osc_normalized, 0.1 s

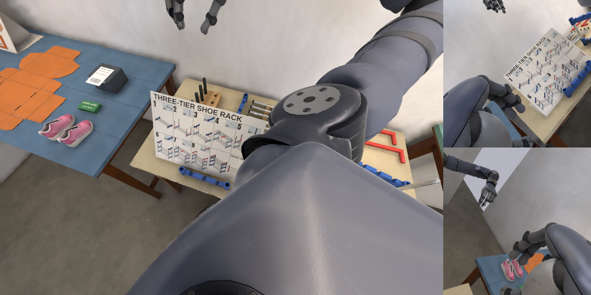R 363 -280 519, 18 39 -91, 38 82 42, 36, tips 15 21 124, 24 72 126, 6 72 125, -10 40 66, -21 39 60. L 472 281 340, -4 -42 -91, 8 90 -42, 32, tips 15 -23 124, 23 -70 125, 6 -70 126, -10 -40 66, -21 -39 59. Base. Head -50 63. Camera 97 -48 683, 29 -35 -89, -76 -64 0

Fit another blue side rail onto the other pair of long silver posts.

[0.000, 0.000, 0.000, 0.000, 0.000, 0.000, 0.25, 0.000, 0.000, 0.000, 0.000, 0.000, 0.000, 0.000, 0.000, 0.000, 0.000, 0.000, 0.000, 0.000, 0.000, 0.000, -0.002, -0.001, 0.001, 0.000, 0.000, 0.000, 0.32, 0.000, 0.000, 0.000, 0.000, 0.000, 0.000, 0.000, 0.000, 0.000, 0.000, 0.000, 0.000, 0.000, 0.000, 0.000, -0.162, 0.000, -0.001, 0.000, 0.000]
